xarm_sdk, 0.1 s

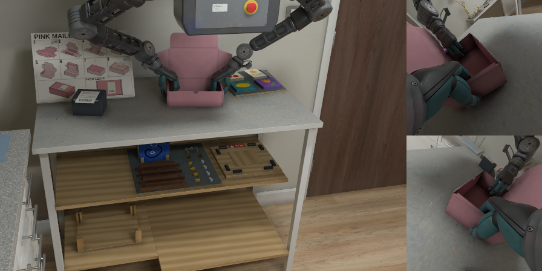R 316 -109 921, 0 0 -100, 7 100 0, 3, tips 16 39 123, 21 58 124, 5 57 123, -12 55 120. L 355 119 926, 1 0 -100, 16 99 0, 16, tips 15 -30 125, 21 -60 126, 4 -61 125, -13 -62 122. Base. Camera -1503 495 1732, 85 -25 -47, -26 -96 4
right.set_servo_cartesian([315.8, -108.6, 921.4, -179.9, 0.0, 175.7])
right.set_gripper_position(29)
right.move_thumb(16.0, 39.1, 122.8)
right.move_index(20.6, 57.8, 124.4)
right.move_middle(4.5, 57.0, 123.1)
right.move_ring(-12.1, 55.4, 120.3)
left.set_servo_cartesian([354.6, 119.5, 925.6, -179.8, 0.6, 170.9])
left.set_gripper_position(138)
left.move_thumb(15.0, -30.0, 124.8)
left.move_index(20.6, -60.0, 125.8)
left.move_middle(3.9, -61.0, 125.4)
left.move_ring(-12.7, -62.2, 121.8)
base.move(0.0, 0.0, 0.0)

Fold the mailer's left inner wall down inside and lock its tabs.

right.set_servo_cartesian([315.3, -110.7, 917.4, -179.5, 0.0, 175.8])
right.set_gripper_position(0)
right.move_thumb(11.3, 62.3, 111.8)
right.move_index(19.9, 41.2, 116.9)
right.move_middle(4.6, 48.8, 118.6)
right.move_ring(-11.5, 50.6, 118.3)
left.set_servo_cartesian([354.8, 121.2, 926.2, -179.9, 0.7, 170.9])
left.set_gripper_position(53)
left.move_thumb(15.0, -34.9, 124.8)
left.move_index(20.6, -53.0, 125.8)
left.move_middle(3.9, -56.0, 125.4)
left.move_ring(-12.7, -57.2, 121.8)
base.move(0.0, -0.2, 0.0)
